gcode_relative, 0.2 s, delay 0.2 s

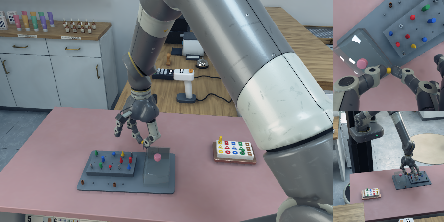R 632 152 116, 0 0 -100, 82 58 0, 7, tips 0 -16 176, 30 96 176, 0 14 178, -30 98 175. Base. Camera -74 253 697, 81 -21 -55, -24 -97 1

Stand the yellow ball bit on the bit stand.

G91 G1 X-4.8 Y-45.2 Z0.1 A0.0 B0.0 C0.0 S0.0
